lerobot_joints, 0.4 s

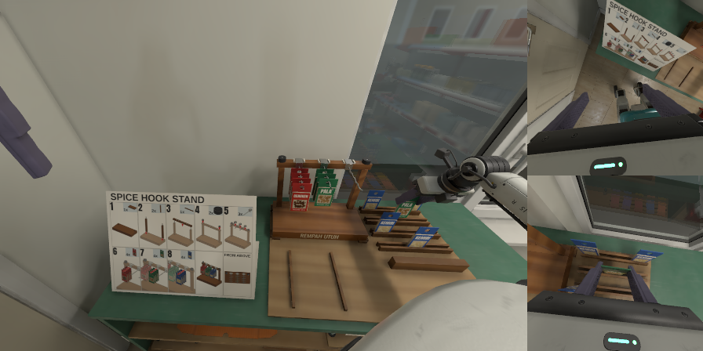R joints 136 122 -123 86 -115 67 3, 311 -747 912, 41 -26 -87, -54 -84 0, 58. L joints 149 25 -119 82 141 -101 47, 414 150 1279, 0 0 -100, 0 -100 0, 128. Torso joints 401. Base. Head -30 36. Camera 146 -44 1386, 70 -41 -59, -50 -87 0
{"right_j1.pos": 136.4, "right_j2.pos": 121.8, "right_j3.pos": -122.8, "right_j4.pos": 86.3, "right_j5.pos": -114.6, "right_j6.pos": 67.5, "right_j7.pos": 2.9, "right_grip.pos": 45, "left_j1.pos": 149.1, "left_j2.pos": 25.0, "left_j3.pos": -118.9, "left_j4.pos": 81.6, "left_j5.pos": 140.5, "left_j6.pos": -100.5, "left_j7.pos": 47.3, "left_grip.pos": 100, "t1.pos": 401.0, "forward.pos": 0.0, "left.pos": 0.0, "turn_left.pos": 0.0, "pan.pos": -30.1, "tilt.pos": 36.0}

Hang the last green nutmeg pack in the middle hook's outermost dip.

{"right_j1.pos": 135.2, "right_j2.pos": 118.0, "right_j3.pos": -110.3, "right_j4.pos": 89.2, "right_j5.pos": -113.0, "right_j6.pos": 80.6, "right_j7.pos": 3.8, "right_grip.pos": 42, "left_j1.pos": 149.1, "left_j2.pos": 25.1, "left_j3.pos": -119.0, "left_j4.pos": 81.7, "left_j5.pos": 140.5, "left_j6.pos": -100.4, "left_j7.pos": 47.3, "left_grip.pos": 100, "t1.pos": 401.4, "forward.pos": -0.2, "left.pos": 0.0, "turn_left.pos": 0.0, "pan.pos": -29.9, "tilt.pos": 36.0}
